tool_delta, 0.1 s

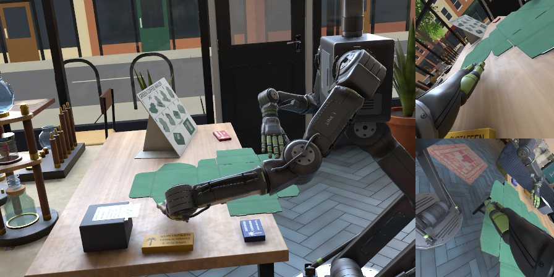R 225 534 1488, 0 100 -1, -5 -1 -100, 30, tips 56 104 74, 27 144 96, 5 154 102, -18 145 97, -40 123 85. L -108 566 1001, -5 97 25, 21 26 -94, 30, tips 55 -104 74, 27 -144 96, 4 -153 102, -17 -145 97, -40 -123 85. Base. Camera 1329, -2 29 96, 100 7 0

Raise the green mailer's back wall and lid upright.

R500499503500500500499t500500500m500500500r500501499l500501499 L500499504500500500499i500501501m500500500r500500500l501501500 B500500500
